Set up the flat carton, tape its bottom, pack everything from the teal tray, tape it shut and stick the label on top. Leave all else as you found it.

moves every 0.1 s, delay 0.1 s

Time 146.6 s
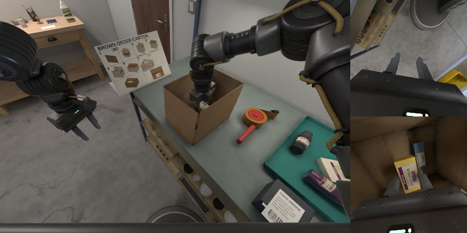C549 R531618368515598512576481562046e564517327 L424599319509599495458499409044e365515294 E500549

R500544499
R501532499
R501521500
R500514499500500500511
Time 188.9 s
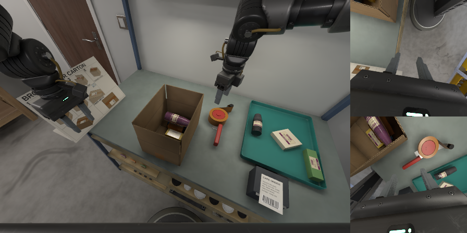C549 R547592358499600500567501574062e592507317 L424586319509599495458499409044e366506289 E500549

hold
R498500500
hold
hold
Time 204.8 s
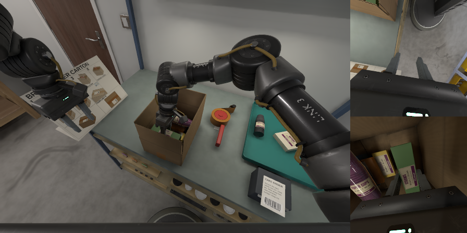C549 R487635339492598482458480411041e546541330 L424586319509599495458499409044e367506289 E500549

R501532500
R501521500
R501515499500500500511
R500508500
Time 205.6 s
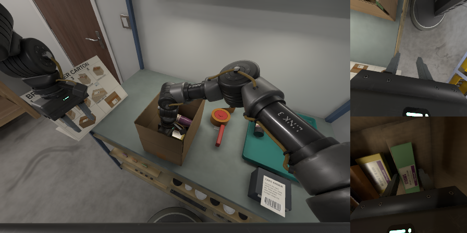C549 R488652339492598482458480411052e544554330 L424586319509599495458499409044e367506289 E500549

hold
R500477500500500500504
R500454500500500500508
R500441500e509456501
R500443499500500500512e505458498
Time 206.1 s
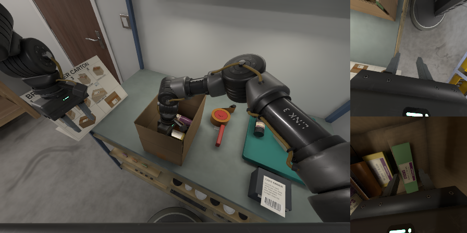C549 R488643339491598483458481411052e546548330 L424586319509599495458499409044e367506289 E500549

R501442500e505457496
R500444500500500500516
R501443500
R502443499499500500504
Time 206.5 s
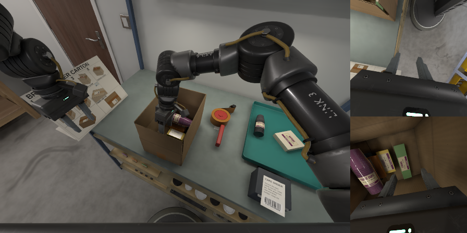C549 R488620340491598483458481411068e548530329 L424586319509599495458499409044e367506290 E500549

R509445499499499500500
R518449500500498500504e517461489
R533461501502497500500e531464489
R546472502503496501503
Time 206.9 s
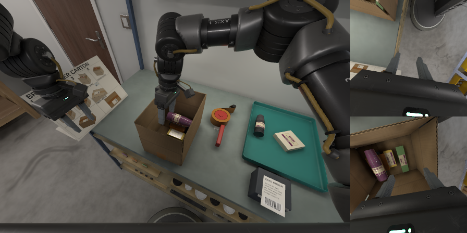C549 R491598339491598483459481411076e553515326 L424586319509599495458499409044e367506290 E500549

R555486502503494501500
R557495502503494500504
R557501502504494500500
R556503502504494500504e550497489
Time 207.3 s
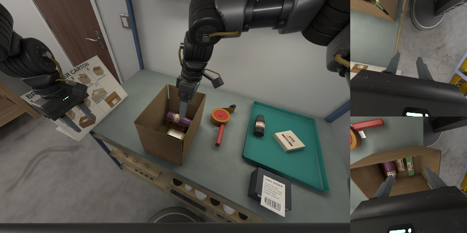C549 R511590340491599487466485407083e573508322 L424586319509599495458499409044e366506289 E500549

R556506501503494500500e548498487
R556508501503494499504
R556512502503494499500
R555515502503494499504
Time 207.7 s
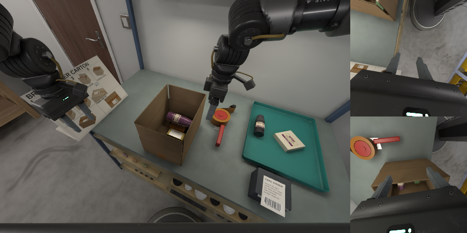C549 R535592341492599492474490404091e594507317 L424586319509599495458499409044e367506290 E500549

R554518501503494499500
R553518501503494499504e537510483
R553518501502494499500e535510482
R555518501502494498504e534511481
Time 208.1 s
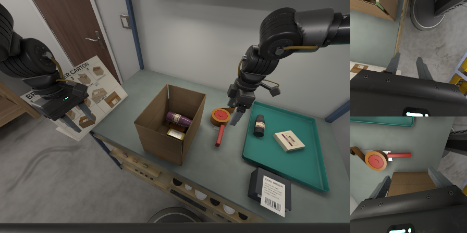C549 R557599341493600495483494402099e611512311 L424586319509599495458499409044e366506289 E500549

R554519501502494498500e532513481
R554519502502494498504e530514481
R554519502502494498500e529514480
R554519501502494498503e526513480
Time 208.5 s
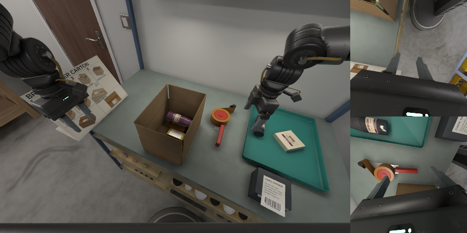C549 R579607342495600498492497400107e624517303 L424586319509599495458499409044e366506289 E500549

R553519501501493499500
R554519501501494499500
R554519501501494498500
R554519501501494498500e519519483
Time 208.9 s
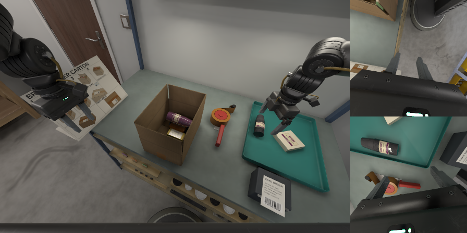C549 R602615343496600499501499400110e634523295 L424586319509599495458499409044e367506290 E500549

R553518501501494498500
R554519501501494498500
R553519501501493499500e512519488
R553518501500494499500
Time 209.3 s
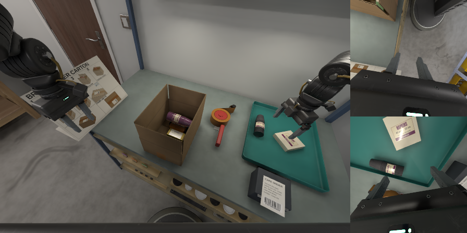C549 R624623343499600500510500400110e641531289 L424586319509599495458499409044e366506289 E500549

R553518501500494499500
R549517501500494499500e503517499
R532511500
R512504501501499499500
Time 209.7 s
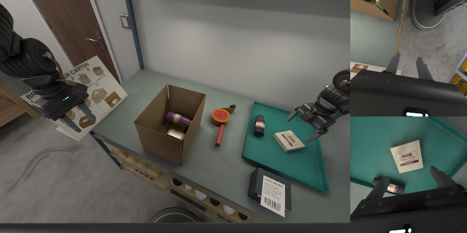C549 R646630343499600500519500402110e644538287 L424586319509599495458499409044e366506289 E500549

hold
hold
hold
hold
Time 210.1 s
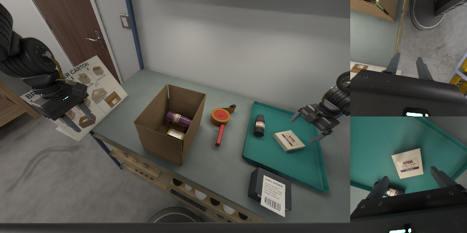C549 R649631344500600500520500402110e644539287 L424586319509599495458499409044e367506289 E500549

hold
hold
hold
R500520499500499500500
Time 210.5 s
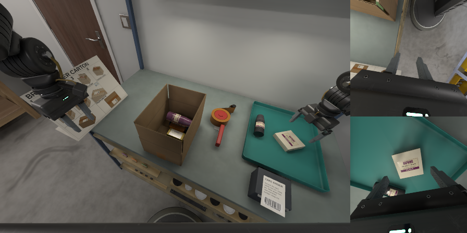C549 R649631344500600500520500402110e644539287 L424586319509599495458499409044e366506289 E500549

R500541499e497525507
R501549499e498529508
R501543500500500500500
R501533500
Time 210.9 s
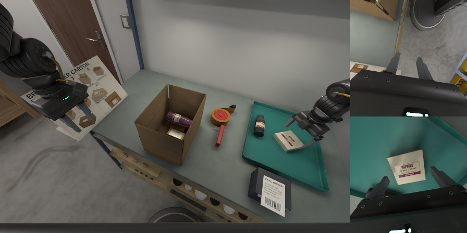C549 R649644343500600500521500402110e643547289 L424586319509599495458499409044e367506290 E500549

R499524499
R499512500
hold
R500500500
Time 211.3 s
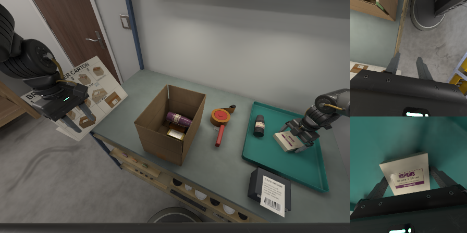C549 R649655343500600500521500402110e641553291 L424586319509599495458499409044e367506290 E500549

R500500500500500500480
hold
hold
hold
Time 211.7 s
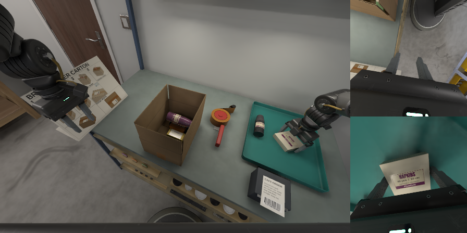C549 R649656343500600500521500402102e641553291 L424586319509599495458499409044e366506290 E500549

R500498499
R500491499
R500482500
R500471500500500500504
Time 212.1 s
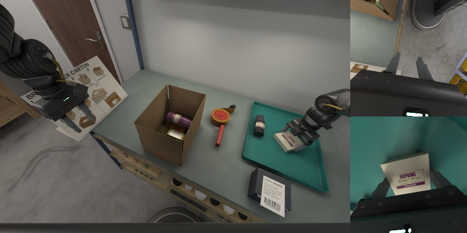C549 R649654343500600500521500402097e642553291 L424586319509599495458499409044e366506290 E500549

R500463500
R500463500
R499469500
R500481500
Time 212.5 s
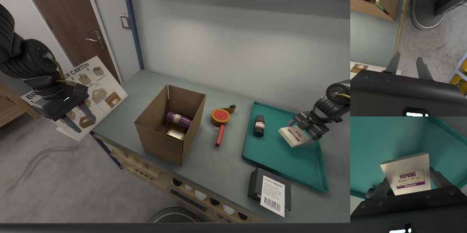C549 R649641343500600500521500402098e644546288 L424586319509599495458499409044e367506290 E500549

hold
R500500500500500500490
hold
hold
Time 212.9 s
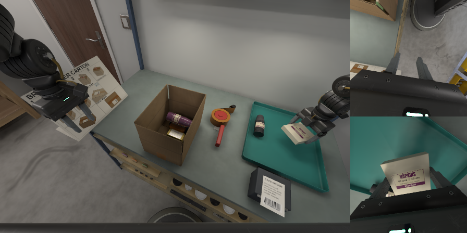C549 R649636343500600500521500402097e644544287 L424586319509599495458499409044e366506290 E500549

hold
R500499500500500500504
hold
R500500500
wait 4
R500499499
hold
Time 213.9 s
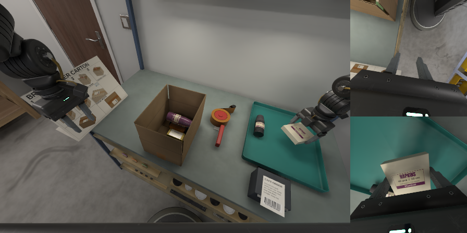C549 R649636343500600500521500402097e644544287 L424586319509599495458499409044e366506290 E500549

hold
hold
R479491500500502499500
R458482500500504499500e499489500
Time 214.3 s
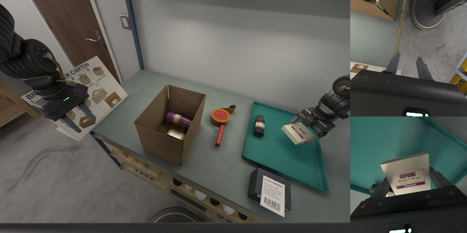C549 R648636343500600500520500402097e644544287 L424586319509599495458499409044e366506290 E500549

R446477500500506499500e497487503
R445477499500506499500e494486507
R446478499500506499500e491484511
R448479499500507500500e488482514
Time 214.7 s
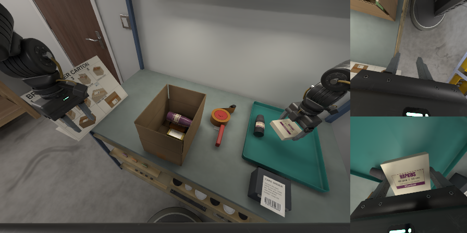C549 R627627343502600501513501401097e644539288 L424586319509599495458499409044e367506290 E500549

R448479499500507500500e485481517
R447479499500506500500e481476519
R446477500500506500500e478477521
R447478499500507500500e475476521
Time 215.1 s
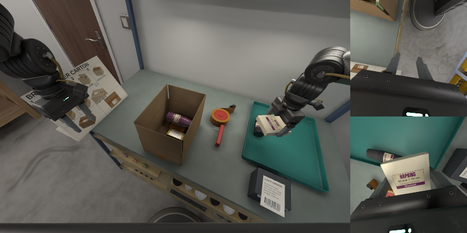C549 R605618343503600501503501400097e637531294 L424586319509599495458499409044e366506290 E500549

R447478499500507500500e471473521
R447479499500506500500e468474522
R447478500501506500500
R447478500501506501500e466477519
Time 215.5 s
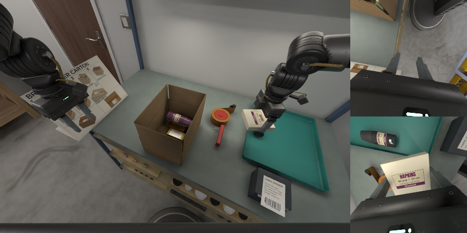C549 R584609342504600501494502400097e626520303 L424586319509599495458499409044e367506289 E500549

R447479499500506501500e462473517
R447478499500506501500e460476516
R447479499500506501500e462482515
R447478499500507501500e461484513
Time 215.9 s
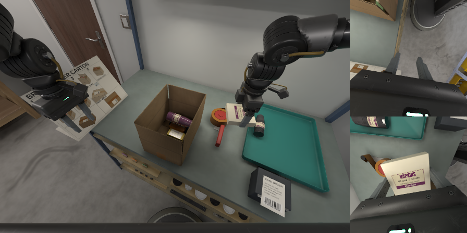C549 R562600342504600502485503401097e611510310 L424586319509599495458499409044e367506290 E500549

R448480499500507501500e460486512
R448482499500506501500e459488511
R445483499500506501500e456488510
R444486499500506501500e451483506
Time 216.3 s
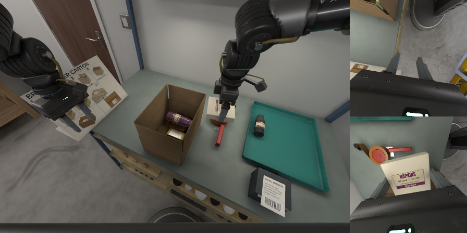C549 R538591342503600502474502403097e589503316 L424586319509599495458499409044e366506289 E500549

R443490500500506501500e450486504
R444494500500506502500e452494505
R443497499500506502500e452501506
R445500499499506502500e452505505
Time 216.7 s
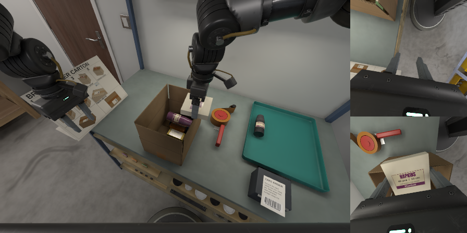C549 R517588342502600501467502406097e574500318 L424586319509599495458499409044e367506290 E500549

R446509499499507502500e451511506
R449519499499506501500
R459533499500504501500
R472545499
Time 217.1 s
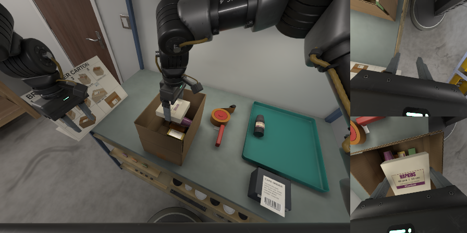C549 R495594341501600499458500409097e553504320 L424586319509599495458499409044e367506290 E500549

R487552500
R496556501
R501557501
R501557500
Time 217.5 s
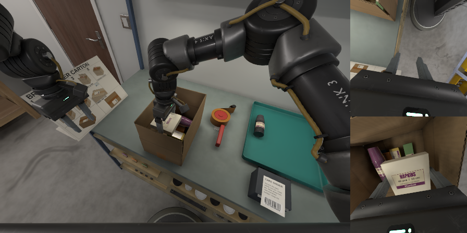C549 R490615341500600500458500409097e545519325 L424586319509599495458499409044e367506289 E500549

R500556499
R500554499
R501544500
R501532500
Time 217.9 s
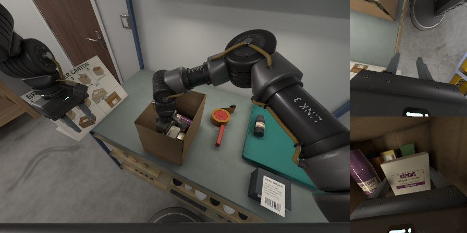C549 R490638341500600500458500409097e542536329 L424586319509599495458499409044e367506290 E500549

R500521500
R500515499500500500513
R500508499
hold
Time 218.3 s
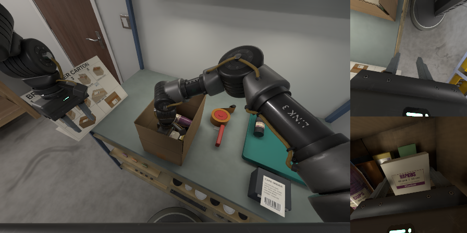C549 R490647341500600500458500409097e541544329 L424586319509599495458499409044e367506290 E500549

hold
hold
hold
R500477500500500500497e502480499
R500455500500500500494e506463498
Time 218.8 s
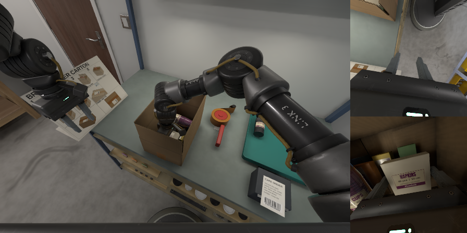C549 R490647341500600500458500409110e541545329 L424586319509599495458499409044e367506290 E500549

R500442500e507456496
R501444499500500500496e506459494
R500444500
R501445500500500500497
